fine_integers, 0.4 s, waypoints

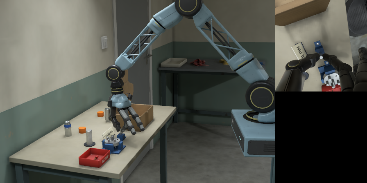R 704 -114 63, -6 4 -100, -83 56 7, 5, tips 0 -15 175, 30 114 166, 0 13 177, -30 114 166. Camera 410 1444 641, 13 -96 -24, -99 -12 -3
70400,-11380,6261,14563,-27448,-956,471,0,-1537,17493,3034,11374,16570,0,1264,17748,-3034,11392,16580

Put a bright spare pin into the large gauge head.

70442,-9899,11991,13428,-28067,-964,0,0,-246,17001,3034,10196,17319,0,-759,16790,-3034,10015,17441
